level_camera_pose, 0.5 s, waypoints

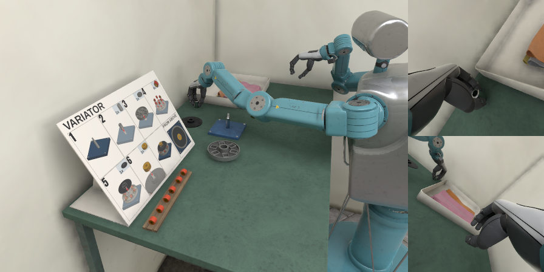R 429 426 1303, -29 94 19, -79 -35 51, 24, tips 15 27 124, 21 66 125, 4 66 125. L -34 541 1236, -6 100 6, 70 9 -71, 15, tips 15 -30 124, 21 -60 125, 4 -59 126. Base. Camera 565, 0 50 86, 100 0 0
R607607576471594519421465551024t500500500i500500500m500500500 L491635559494600506570509429015t500500500i500500500m500500500 B500500500

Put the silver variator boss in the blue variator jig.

Rm500499500 L493630558494600506570509429000t500494499i500503499m500502499
